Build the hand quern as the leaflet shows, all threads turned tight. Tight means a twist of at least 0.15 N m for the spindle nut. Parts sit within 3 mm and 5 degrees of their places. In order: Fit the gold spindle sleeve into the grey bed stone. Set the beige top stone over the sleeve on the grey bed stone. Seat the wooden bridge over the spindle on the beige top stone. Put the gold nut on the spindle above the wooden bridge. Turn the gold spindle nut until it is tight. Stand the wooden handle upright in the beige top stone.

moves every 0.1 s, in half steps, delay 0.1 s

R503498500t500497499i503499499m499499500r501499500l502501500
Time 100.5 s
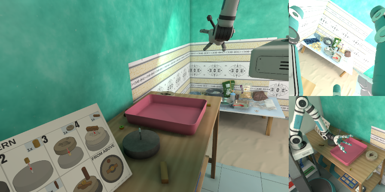C520 R603513506528511595586541470158t500410647i585472647m553573647r447573647l415472647e604410417

Rt500483490i514496492m496495501r504495501l506502501
Rt500476484i515495491m489484505r511484505l519506505
Rt500476483i515495491m489484505r511484505l519506505
Ri514495490m489484504r511484504l519506504
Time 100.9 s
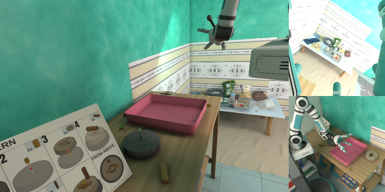C520 R603513506528511595586541470158t500391635i598468640m546564650r454564650l425476650e604410417

Ri512496490m488484502r512484502l519506502
Rm488484501r512484501l519506501
Rm488484500r512484500l519506500
Rm488484498r512484498l519506498
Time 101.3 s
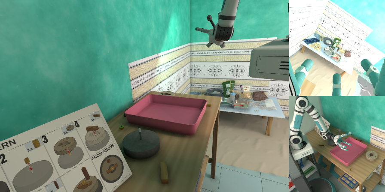C520 R603513506528511595586541470136t500381628i610464630m532545653r468545653l448483653e604410417

Rm489484497r511484497l518506497
Rm489485496r511485496l518506496
Rm491487497r511485495l515505497
Rm492489497r511486494l513504497
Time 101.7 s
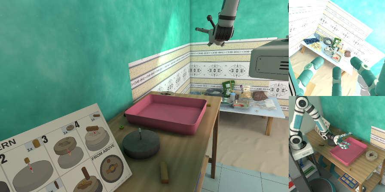C520 R603513506528511595586541470106t500381628i610464630m519526649r481526649l470490649e604410417

Rm494492498r510486493l509503498
Rr510486492
Rr509487490
R504498498r509488490
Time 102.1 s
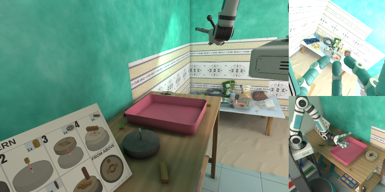C520 R603513506528511595586541470083t500381628i610464630m512517647r495507639l481494647e604410417

Rr509488489
Rr508489488
Rr507490488
Rr507490487
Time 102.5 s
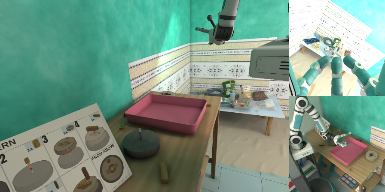C520 R604513506528511595586541470081t500381628i610464630m512516647r504495628l481494647e605410417

R503500502r506491486
R502506511r506492486
R499516522500502507500r505494487
R498532528499506526500r503496489
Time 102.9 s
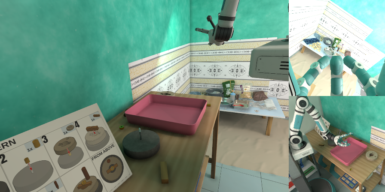C520 R604514507528511595586541470089t500381628i610464630m512516647r511485612l481494647e604411418

R496544527496512547500r501498491
R498546520495520563500r500499493
R501544513494524574500r500500494
R503538507495528580500r500501494
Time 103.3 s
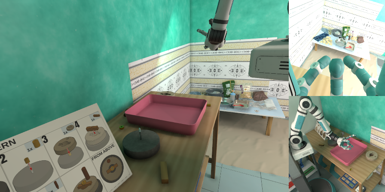C520 R603525513532528590554573458091t500381628i610464630m512516647r513482600l481494647e602413423

R502534504495530580500r500501494
R502534504493532579500r500501495
R502534504493536576500
R502536504494540574500
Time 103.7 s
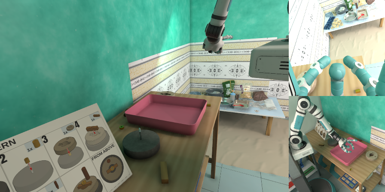C520 R603534514531551581492586449091t500381628i610464630m512516647r513483594l481494647e606412421

R503542502492542573500
R504544501492544570500
R504544501491548567500
R506544499491550567500
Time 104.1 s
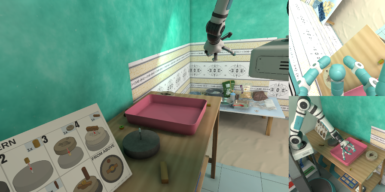C520 R603544514524570568434563458091t500381628i610464630m512516647r513483593l481494647e608413424

R504542498490552566500
R505542496488554562500
R505542496487556560500
R505542496487558560500
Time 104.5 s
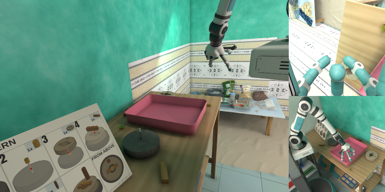C520 R603554513512584554402520490091t500381628i610464630m512516647r513483593l481494647e612415429

R506542495486560558500
R507542493484560557500
R507540493485558553500
R506532495484550543500
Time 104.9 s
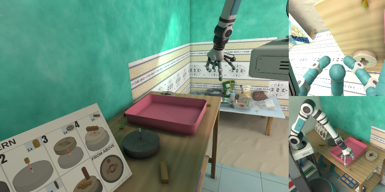C520 R603563512498590543406483530091t500381628i610464630m512516647r513483593l481494647e615418434

R505526493486540534500
R503526492485536531500
R506530492480544535500
R506536492475554541500
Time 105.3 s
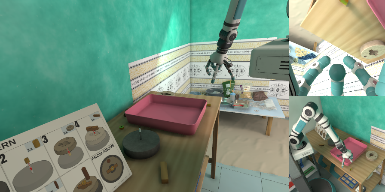C520 R604571511483593534433464565091t500381628i610464630m512516647r513483593l481494647e619423442

R507540490472562546500
R507542490469564547500
R506542487468562546500
R505540489468562546500
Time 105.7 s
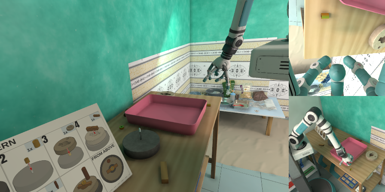C520 R604580509465590524484469594091t500381628i610464630m512516647r513483593l481494647e626431450

R507536490465562546500
R508534489463560545500
R506532487462558544500
R504532488459558544500
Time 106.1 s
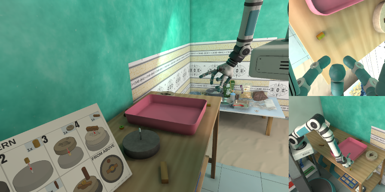C520 R605587507448583521530495595091t500381628i610464630m512516647r513483593l481494647e632439456

R505532489459558544500
R505534486459558544500
R504538483460554545500
R506544482462552544500
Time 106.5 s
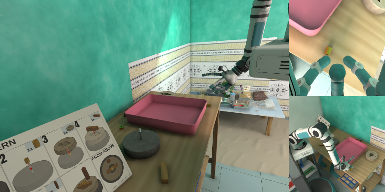C520 R605596504430567524563543564091t500381628i610464630m512516647r513483593l481494647e644455463

R506546482468542534500
R506542482478528524500
R503536482488514514500
R501528488497506505500
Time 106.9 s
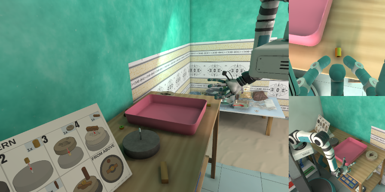C520 R606605501424557529564566539091t500381628i610464630m512516647r513483593l481494647e650468466

R500516493
R501504496500500500500
hold
hold
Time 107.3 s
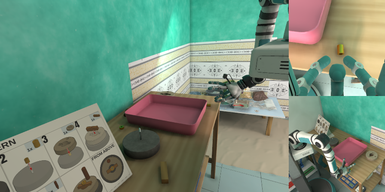C520 R606607500423557530564567538091t500381628i610464630m512516647r513483593l481494647e650471467

hold
hold
hold
R497498498
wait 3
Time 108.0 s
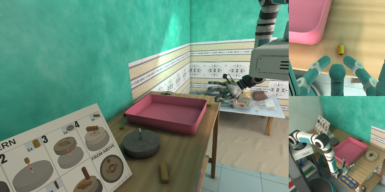C520 R606607500423557530564566538091t500381628i610464630m512516647r513483593l481494647e650471467

R499504502
R495512507
R490522510500496500500
R485528514500494500500
R480532515500494500500
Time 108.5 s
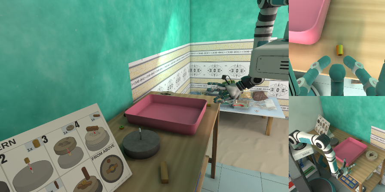C520 R604611502423557528564567539091t500381628i610464630m512516647r513483593l481494647e648476468

R475530514501496498500
R476526510501498498500
R478522507
R486518502
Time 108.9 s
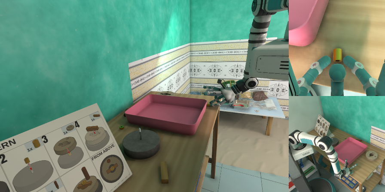C520 R600617505422557526563566541091t500381628i610464630m512516647r513483593l481494647e645481470

R493512500
hold
R498502499m499503500l498502500
Rm499505501l496503501
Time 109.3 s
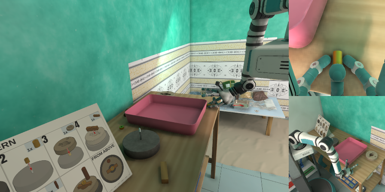C520 R598620506422557526563566541090t500381628i610464630m512515646r513483593l482492646e643484470

Rm499507501l494504500
Rm492496500l506507500
hold
Rm493496500
Rm496501500l500505500
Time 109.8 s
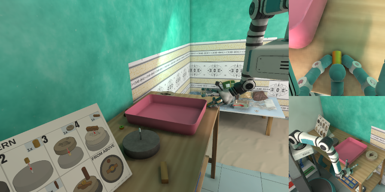C520 R598620506422557526563566541087t500381628i610464630m510512647r513483593l486494647e643484471

Rm496502500l498505500
hold
Rl497505501
Rm497503500
Rl496504502
Rm497504501l495504502
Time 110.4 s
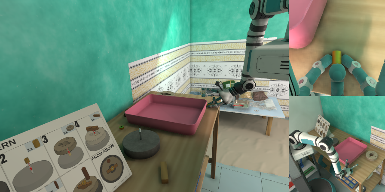C520 R598620506422557526563566541087t500381628i610464630m509512647r513483593l486494647e643484471

hold
Rm497504501l494503502
Rm497505501l493503502
Rm493493498l509505498
Rm491491495l513507494
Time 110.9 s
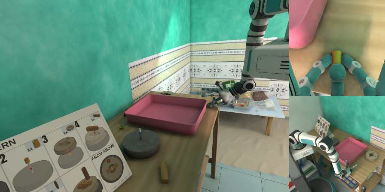C520 R598620506422557526563566541087t500381628i610464630m509512647r513483593l485494648e643484471

hold
Rl510508493
hold
R500500497m490494494l509509494
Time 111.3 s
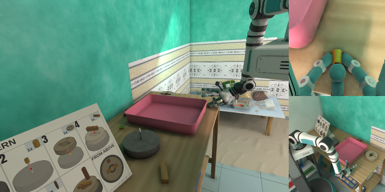C520 R598620506422557526563566541087t500381628i610464630m510510648r513483593l488493648e643484471

hold
hold
Rl508508495
hold
hold
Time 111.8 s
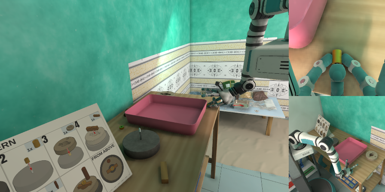C520 R598620506422557526563566541087t500381628i610464630m510510648r513483593l488494648e643484471

R500490497
R501476496
R509454484
R516438467
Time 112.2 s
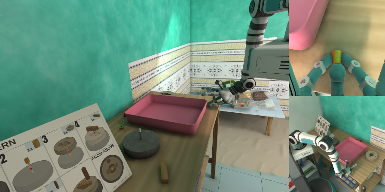C520 R598615505423558526563566541087t500381628i610464630m509511648r513483593l485496649e643479470

R511430444502498497500
R497432424507494493500
R478438411517484483500
R457444401526470474500
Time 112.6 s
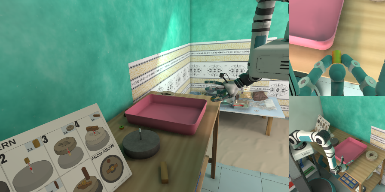C520 R598601490425561526565558549086t500381628i610464630m509510648r513483593l485496649e643461466

R440452401535454468500
R431460404540442465500
R424468410540434467500
R418472415540430472500
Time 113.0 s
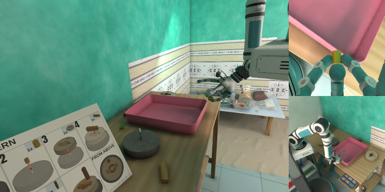C520 R586593471433572518553529580086t500381628i610464630m509510648r513483593l485496649e631448462

R418476422541428477500
R419480428541428480500
R420482433539426483500
R420484436539426486500
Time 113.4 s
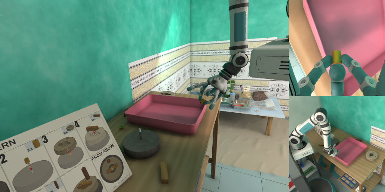C520 R566588452440580505497491600086t500381628i610464630m509510648r513483593l485496649e603436451

R420486440543426488500
R418488442543426491500
R414488444542428493500
R412490445542428496500
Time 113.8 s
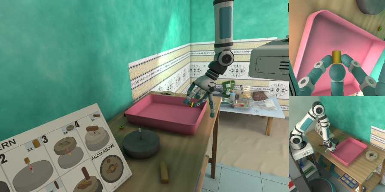C520 R547586439446584500444464575086t500381628i610464630m509510648r513483593l485496649e584432436

R407490444543426498500
R405492447543428498500
R404494449543428501500
R404496452547428504500
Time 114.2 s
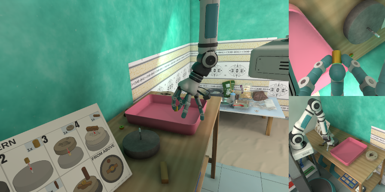C520 R526585427447585498416449520086t500381628i610464630m509510648r513483593l485496649e571431421

R405498457547430506500
R407498458545432505500
R403502461541440505500
R402506462535452505500
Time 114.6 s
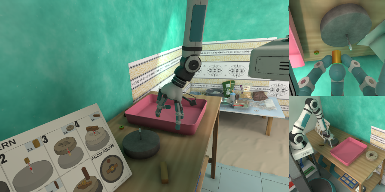C520 R507585419445584500421449465086t500381628i610464630m509510648r513483593l485496649e564433412

R416510470522468503500
R435512478510484503500
R458514487
R477514494
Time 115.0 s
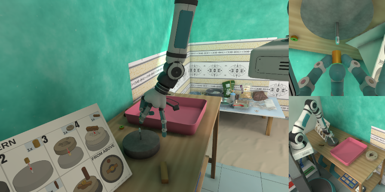C520 R488588413444583501432454443086t500381628i610464630m509510648r513483593l485496649e555440404

R493508500
hold
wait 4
R504496501
hold
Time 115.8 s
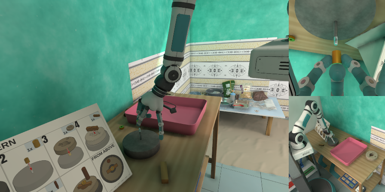C520 R487590413443582501432454443086t500381628i610464630m509510648r513483593l485496649e554441404

R503498502
hold
hold
R503500500
R502502501500500503500
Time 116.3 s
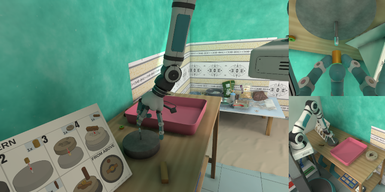C520 R487590413443582501432454443086t500381628i610464630m509510648r513483593l485496649e554441404

R502506501499502504500
R503510502
R504510501499502502500
R503508500
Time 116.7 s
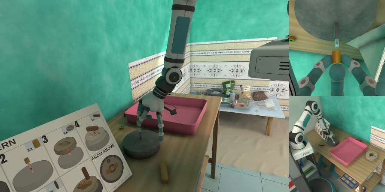C520 R487592413442581501432452444086t500381628i610464630m509510648r513483593l485496649e553444405

R503506500
R503506500
R503504500
R503504500
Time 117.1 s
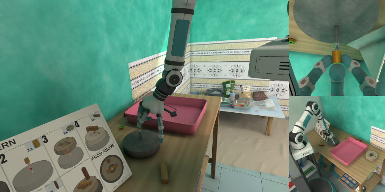C520 R487594413442581501432452445086t500381628i610464630m509511648r513483593l485497649e552445405

R504504501
R504504501
hold
hold
